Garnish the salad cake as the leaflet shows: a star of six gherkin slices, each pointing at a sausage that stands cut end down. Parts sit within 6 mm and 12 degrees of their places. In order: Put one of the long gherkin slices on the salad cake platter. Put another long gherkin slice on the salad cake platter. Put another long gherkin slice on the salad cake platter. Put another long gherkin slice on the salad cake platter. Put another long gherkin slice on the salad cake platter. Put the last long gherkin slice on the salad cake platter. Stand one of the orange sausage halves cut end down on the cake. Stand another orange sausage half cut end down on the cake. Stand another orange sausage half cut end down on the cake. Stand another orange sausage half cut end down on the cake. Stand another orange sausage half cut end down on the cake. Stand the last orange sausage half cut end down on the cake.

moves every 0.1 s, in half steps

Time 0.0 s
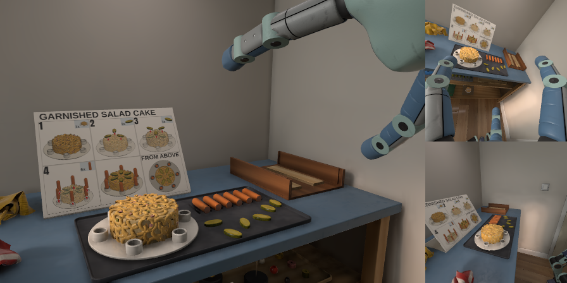C511 R524497319482531593598505518142t500418647i571541647m429541647e591425300

hold
B505501496
B516503484
B531505470
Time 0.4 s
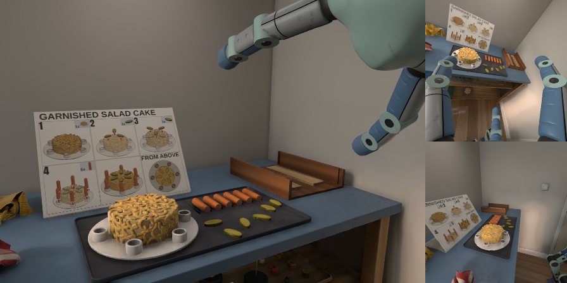C511 R522497323484531594599506515142t500418647i571541647m429541647e588425302

B545507457
B553507450
B556507447
B552507451
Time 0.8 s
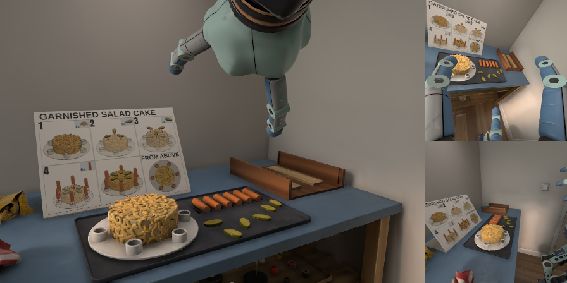C511 R507498351499531595600505500142t500418647i571541647m429541647e572425318

B542506460
B528505472
B512502487
hold
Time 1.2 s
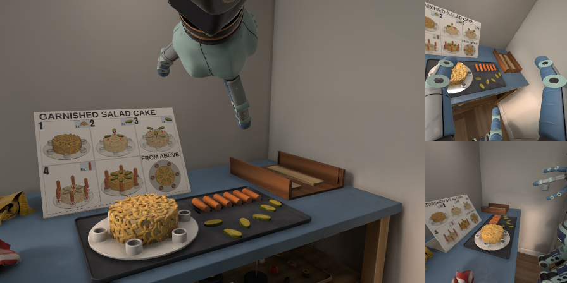C511 R502498365506531595600505492142t500418647i571541647m429541647e562425330

hold
hold
hold
hold
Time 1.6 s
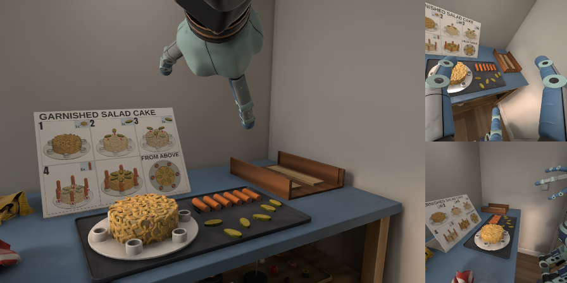C511 R502497364505531595600505493142t500418647i571541647m429541647e563425329

hold
hold
R505508505495506505500
R511518514491514514500
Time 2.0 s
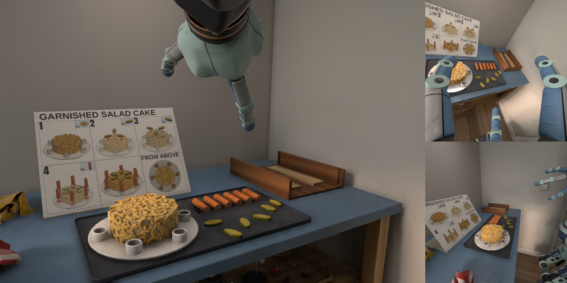C511 R503499364507533594599508489142t500418647i571541647m429541647e563425329

R519534523483526526500
R526546527477538535500
R530552529474550544500
R532554528473556550500
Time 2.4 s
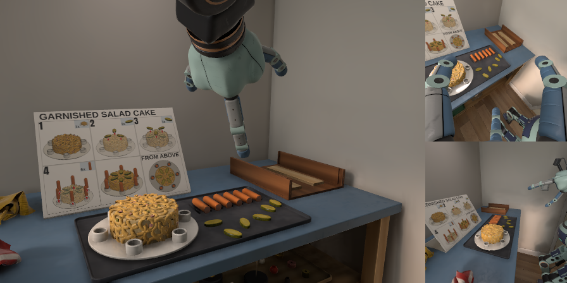C511 R510510370523553581585531456142t500418647i571541647m429541647e564425331

R527552523476558552500
R522546518480560551500
R515540515482562551500
R511536516484564550500
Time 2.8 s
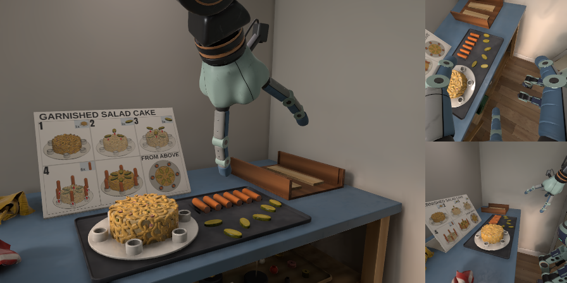C511 R514520374530575559539546421142t500418647i571541647m429541647e567424333

R505530515487564547500
R501526516489566547500
R496520519491566547500
R492516522493568546500
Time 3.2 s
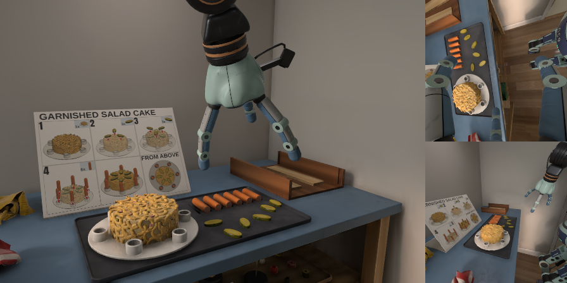C511 R514526377524589538479543412142t500418647i571541647m429541647e569424334

R489510525495568546500
R487504529495568544500
R487500535497568544500
R486496542499570543500
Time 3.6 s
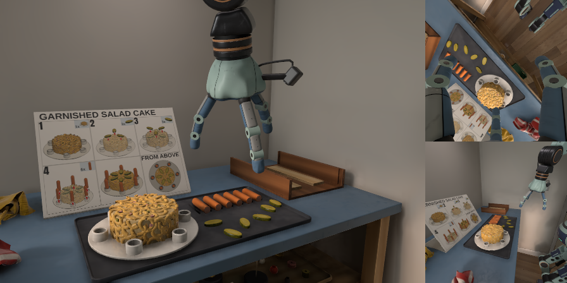C511 R511527384509596525426523437142t500418647i571541647m429541647e572424334

R487490546498570541500
R488486549498568541500
R490482551498562539500
R495482548499554535500
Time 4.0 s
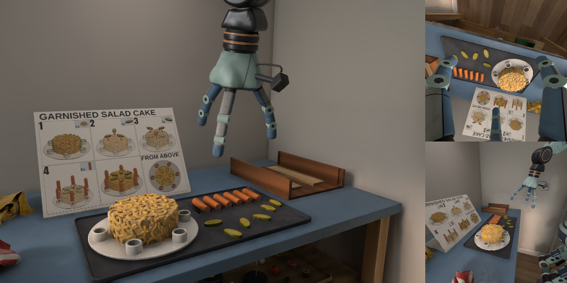C511 R508524395491597523402495481142t500418647i571541647m429541647e574424333

R497486535501540524500
R498490521501524514500
R498496511501512506500
hold
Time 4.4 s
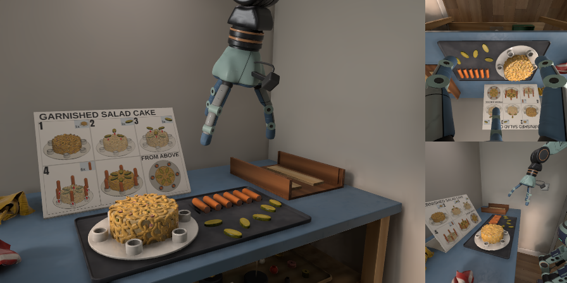C511 R507522399485596525401485498142t500418647i571541647m429541647e575423332

R500500500
hold
hold
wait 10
R500510502t500512500i490494500m510494500
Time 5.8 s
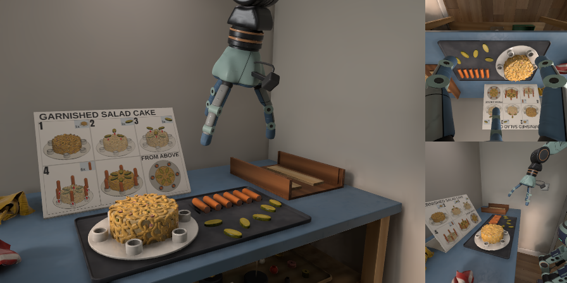C511 R507522399485596525401486498142t500418647i571541647m429541647e575423332

R503520505500506500500
R506532511500520500500t500511500i491495500m509495500
R507542515500534500500t500507499i491495499m509495499
R505544513500546500500t500506500i491495500m509495500
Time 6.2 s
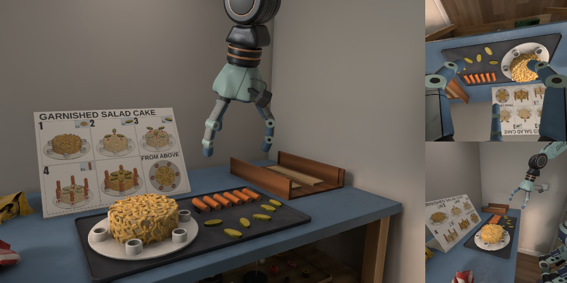C511 R509530402490596527402486516117t500433647i557533647m443533647e571424335

R502540512502556500500t500505500i491495500m509495500
R504538511502562498500t500506500i490494500m510494500
R505538513502566498500t500507500i490494500m510494500
R505538513502566498500t500508500i490494500m510494500
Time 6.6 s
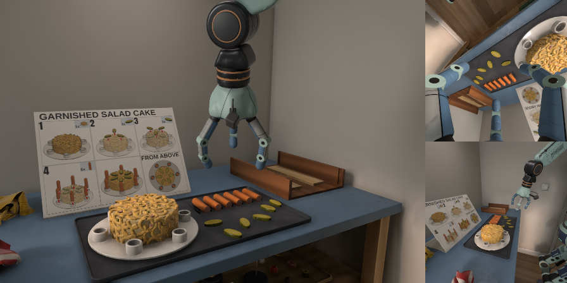C511 R510538404505595529420486559094t500440647i546526647m454526647e563427342

R503540514502568498500t500508500i490494499m510494499
R504540511502568500500t500508500i490494495m510494495
R505538513504568499500t500508500i490494491m510494491
R505538513502568498500t500508500i489494487m512494487
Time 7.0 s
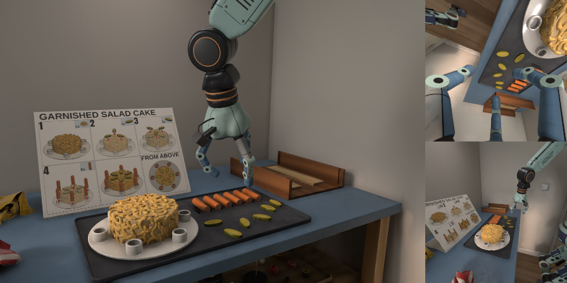C511 R511547407520595524460485590068t500450647i533519641m467519641e553432350

R503538514502568498500t500511495i490494490m510494490
R505540515502568500500t500512491i491495494m509495494
R505538513502566500500t500512489i497498498m503498498
R505538513502566500500t500513490i496498499m503498499
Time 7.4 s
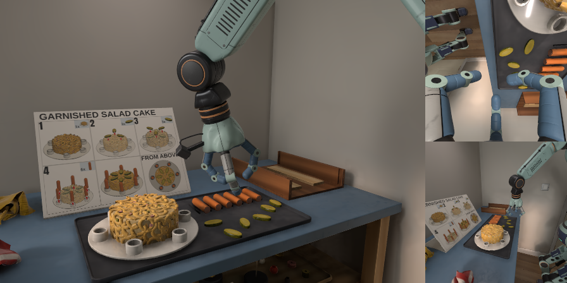C511 R512556410530595512509485598044t500465637i524514633m476514633e544439359

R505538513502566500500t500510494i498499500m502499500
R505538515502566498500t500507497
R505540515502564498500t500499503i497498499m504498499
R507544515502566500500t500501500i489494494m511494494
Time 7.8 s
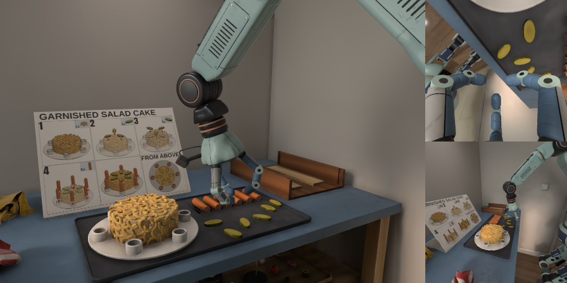C511 R514564413533594497555483582036t500472635i521512632m479512632e539447368

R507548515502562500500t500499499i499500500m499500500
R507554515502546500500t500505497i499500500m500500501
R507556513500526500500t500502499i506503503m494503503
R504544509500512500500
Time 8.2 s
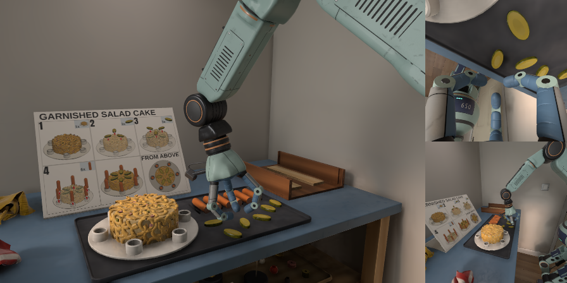C511 R515576416531594487577483561032t500475633i520512632m479512632e536455376

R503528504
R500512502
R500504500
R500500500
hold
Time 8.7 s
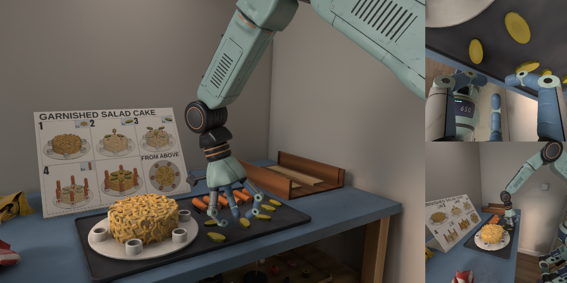C511 R515578416531594487578483561035t500475633i522513632m478512632e535458378

hold
hold
R491500498501496504500t500496500i503502500m497502500
R482502493502490510500
R474504491504480520500t500497500
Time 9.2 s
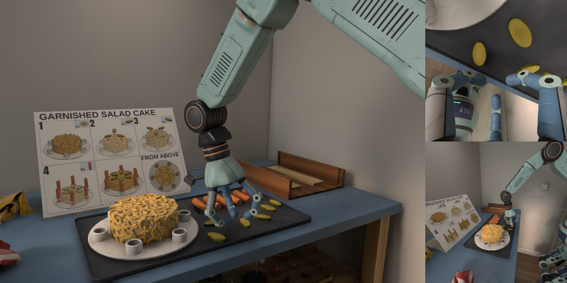C511 R513579415528595489576485563040t500472633i524514632m476514633e535457377

R467504490508470531500
R465504489509464535500
R465506489507464535500
R469506490505476525500
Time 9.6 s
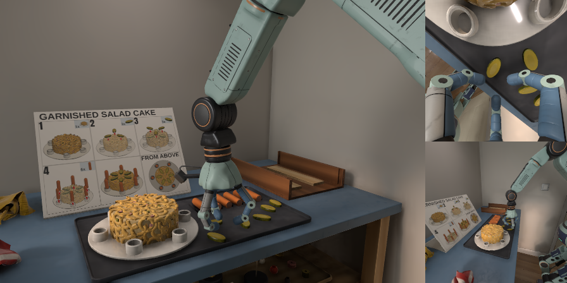C511 R505580413506600499560497580042t500471633i525514632m475514633e538451373

R478502494503488514500
R489502496501494506500
hold
R500500500
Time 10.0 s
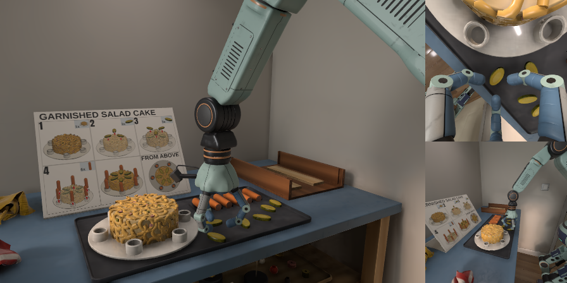C511 R502580412500600500555500584042t500471633i525514632m475514633e538450372

hold
hold
R500510500
R500520500
R500528500498502500500
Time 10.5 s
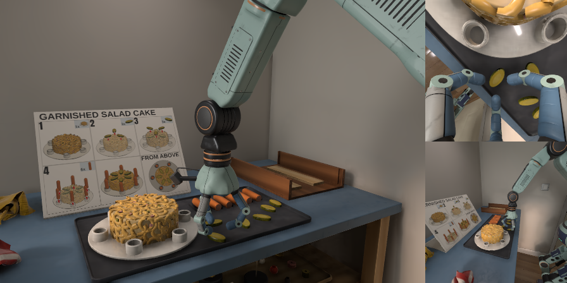C511 R502583412500600500555500584042t500471633i525514632m475514633e538451373

R500532500
R500530500
R500522500
R500512500
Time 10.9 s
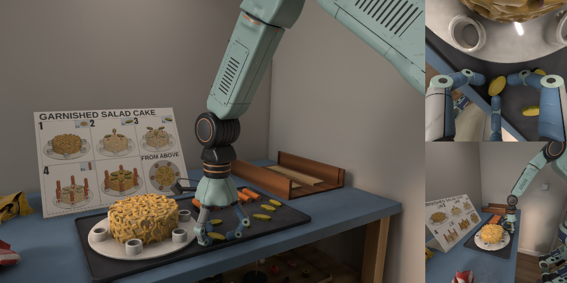C511 R502589412500600499556501583042t500471633i525514632m475514632e535455376

hold
hold
Rt500507500i490495501m510495501
hold
hold
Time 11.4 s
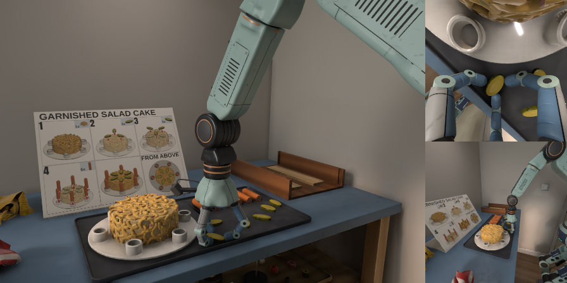C511 R502589413500600500556500583030t500476633i519511632m481511632e535455376

Rt500503500
Rt500500499i499499499m501499499
Rt500501498i498498498m502498498
hold
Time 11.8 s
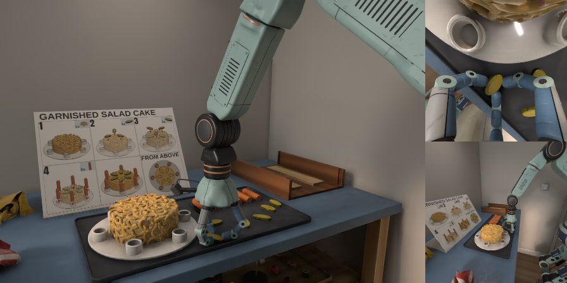C511 R502589413500600500556500583025t500476632i516510632m484510632e535455376

Rt500503499i497497499m503497499
hold
hold
hold
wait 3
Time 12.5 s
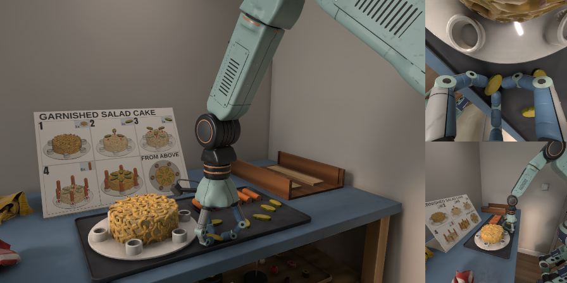C511 R502589413500600500556501583023t500477632i515509632m485509632e535455376

R500488500
R498472498500498500500
R494450499500482500500
R487432498500462500500
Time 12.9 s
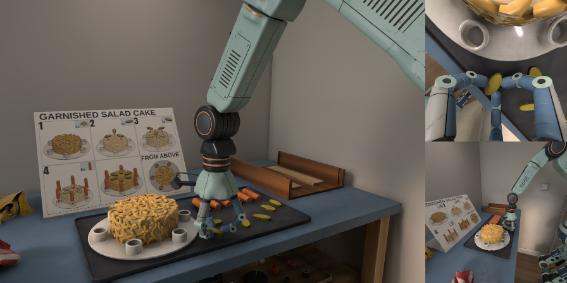C511 R501583412500600500551500586023t500477632i515509632m485509632e537452373

R481436498500442500500
R477446498500426500500
R469454500498420500500
R465460497498420500500t500503499i499497499m501498499
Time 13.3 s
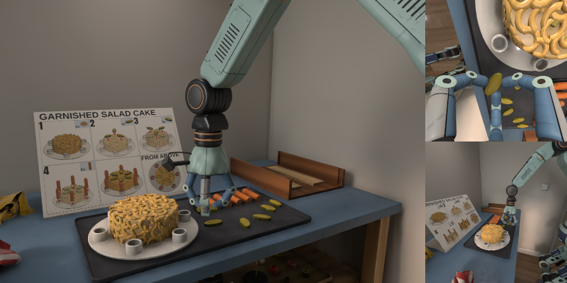C511 R496570412500600500501500600023t500477632i515509632m485509632e539447368

R458470496500420502500
R454476495500420502500
R450484494500418500500
R448490496500418500500
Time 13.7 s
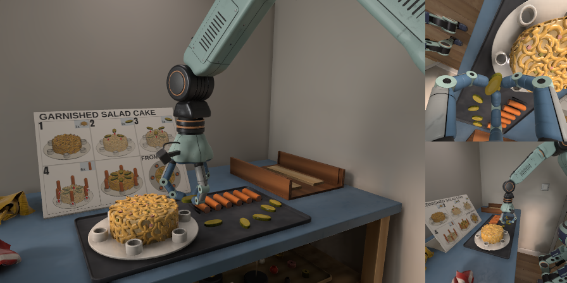C511 R486564411500600500444500583023t500477632i516508632m485509632e536447366

R446494497500418502500
R446498495500420502500
R445500493500420500500
R442502493500422500500
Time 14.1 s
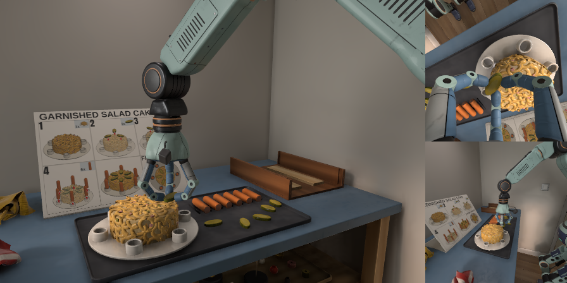C511 R474564410500600500406500534023t500477632i516508632m485509632e530451366

R436506495498434502500
R431510493498450502500
R446514495500472502500
R466516495
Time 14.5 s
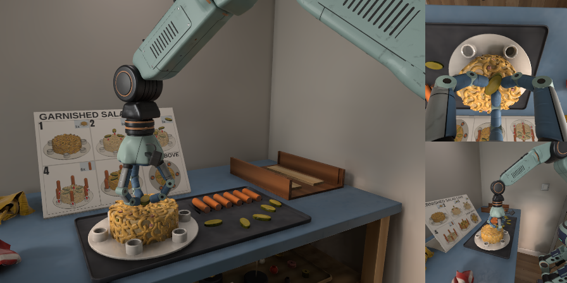C511 R461566408500600499400500497023t500477632i516508632m485509632e523459367

R485510499
R496504501500500500500
hold
hold
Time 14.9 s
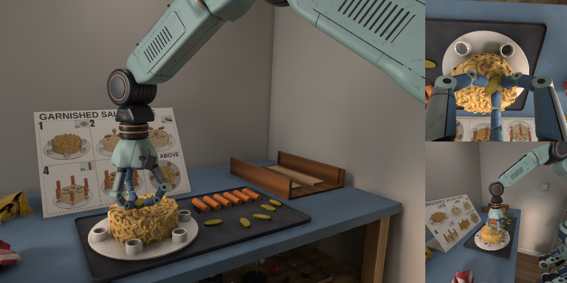C511 R459567408500600500400500496023t500477632i516508632m485509632e521460367

hold
R500508500502506500500
R500516498504510499500
R498520498
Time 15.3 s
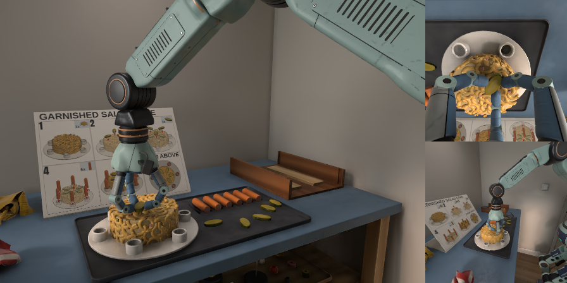C511 R459569408500600501400500500023t500477632i516508632m485509632e521461367

R500518500500502500500
R500510500500502500500
hold
R500500500
hold
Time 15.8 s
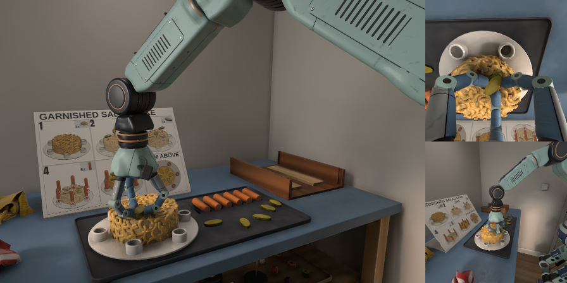C511 R459571408500600501400500501023t500477632i516508632m485509632e520462367

Rt500502499i499498499m500498499
Rt500501500i500499500m500499500
Rt500499500i501501500m499501500
Rt500497500i503502500m497502500
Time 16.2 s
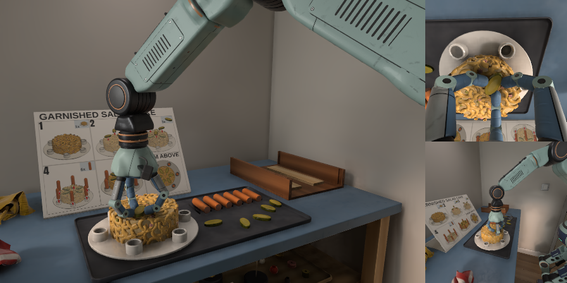C511 R459571408500600501400500501025t500476633i516509632m484509632e520462367

Rt500495500i505503500m495503500
Rt500493500i508504500m492504500
Rt500498499i506504500
Rt500500499
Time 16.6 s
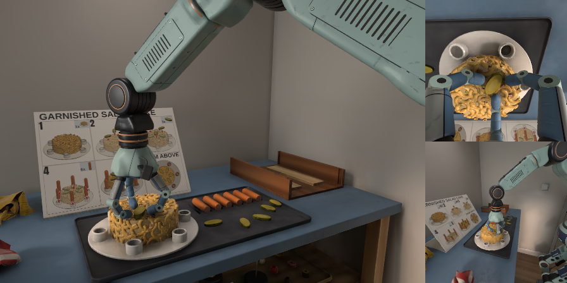C511 R459571408500600501400500501039t500471632i523513632m477513632e520462367

R500498500t500502500
R500488500
R500474502
R509462506
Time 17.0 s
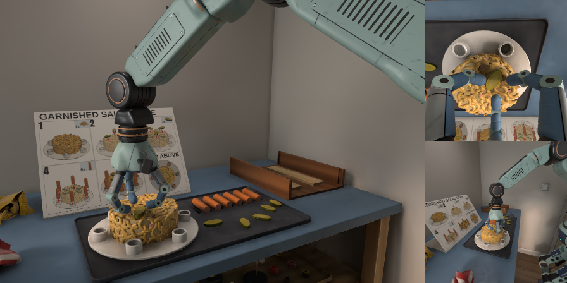C511 R459567408500600501400500501039t500472633i524514632m476513632e521461367

R526458515
R549474531502500500500
R570496543504500501500
R582506551507502505500
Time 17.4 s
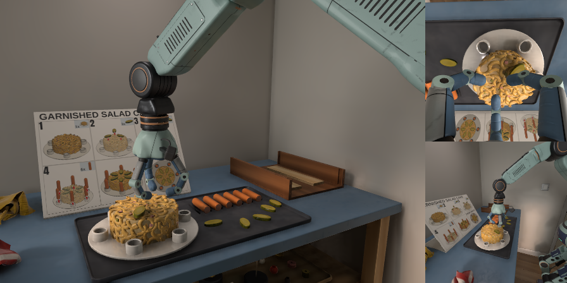C511 R471563416499600504400499501039t500472633i524514632m476513632e527455368

R586510552511502506500
R588512554513500505500
R588512554513500505500
R591514557514502507500
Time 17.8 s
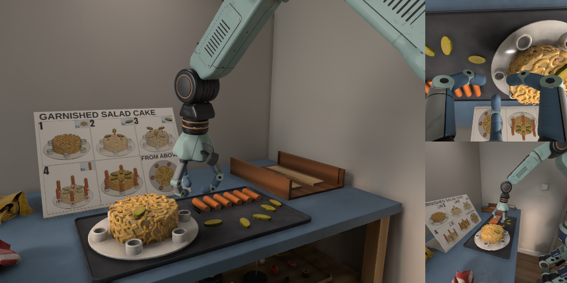C511 R490566428494599513400494502039t500472633i524514632m476513632e538449370

R593514559514502507500
R593514557513502505500
R591516555513502505500
R588518554513502505500
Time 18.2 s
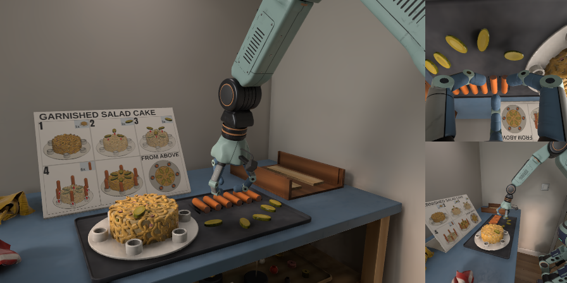C511 R510569441489597522401488502039t500472633i524514632m476513632e547447374

R586518552513502505500
R584518550511500506500
R579520547509500504500
R574522544507502503500
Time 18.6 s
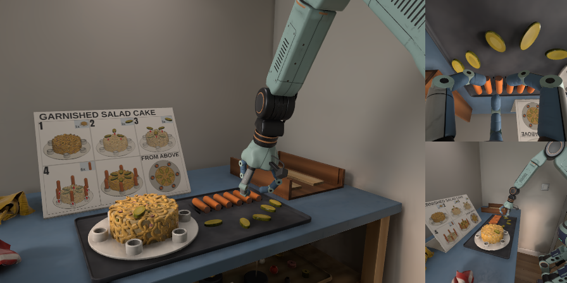C511 R528573452485594530401484502039t500472633i524514632m476513632e555448380

R563524538504500501500
R542524528
R524520516
R509512506
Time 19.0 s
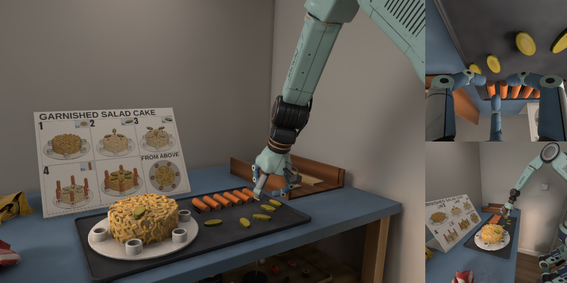C511 R536578457484594531401483501039t500472633i524514632m476513632e559451385

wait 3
R500500500
hold
hold
R502510500t500502499i499499499m502500499
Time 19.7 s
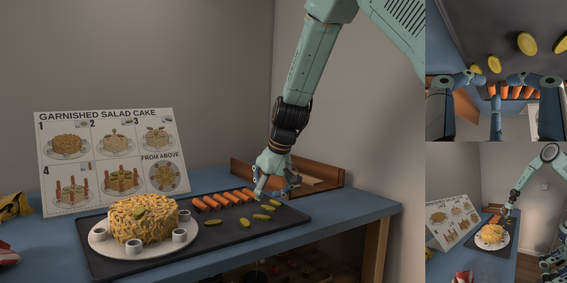C511 R536578458485594531401483501039t500472633i524514632m476513632e559452386

R504522499t500505498i494497497m506497497
R504534499t500502499i498499499m502499499
R502540498t500505498i494496497m506496497
R502534500t500498501i501501502m499501502
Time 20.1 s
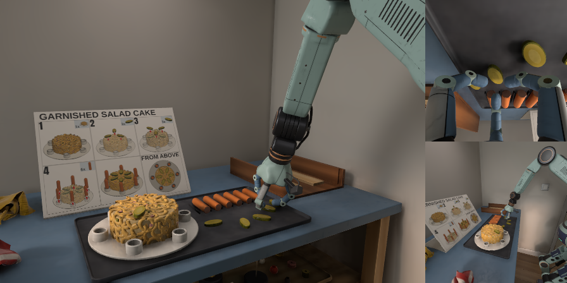C511 R537586457485594531401483501029t500477631i520511630m481511630e558456389

R500524500t500502500i497498500m503498500
R500512500t500498502i503502503m497502503
hold
R500502498500500498500t500497502
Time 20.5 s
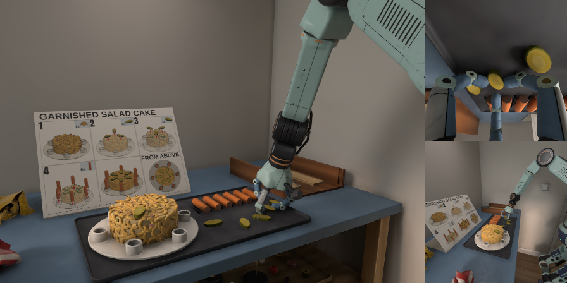C511 R537588457485594531401484501031t500477631i519512631m479512632e558457390

Ri504502502
Rt500496502
Ri505502502
Rt500504502i499498502m505497500
Rt500504501i498498501
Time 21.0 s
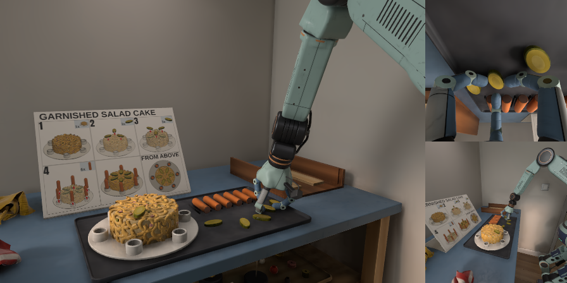C511 R537587457485594531401484501031t500477632i520512632m480511633e558457390

Rt500505501i497498501
R498504502t500501500i499499500m504498499
Rt500500499i498498499m502499498
Rt500501499i498497498m503499498
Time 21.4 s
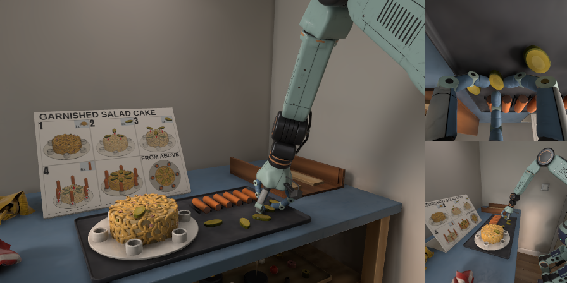C511 R537588457485594531401484501025t500479632i518512632m484509632e558457390

Rt500502499i497497498m503499498
Ri497497499m502499499
hold
hold
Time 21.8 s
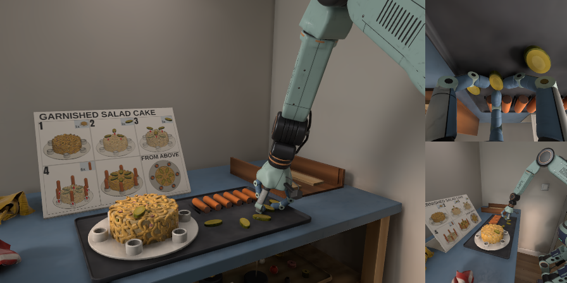C511 R537588457485594531401484501022t500480632i517512632m486508631e558457390

hold
hold
R498490500
R493474497
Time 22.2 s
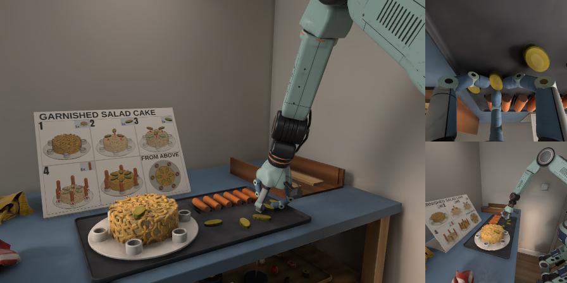C511 R537586457485594531401484501022t500480632i517511632m486508630e558457390

R478454492500498502500i499497499
R463444487m500500501
R443446481500496500500
R428454476500492498500
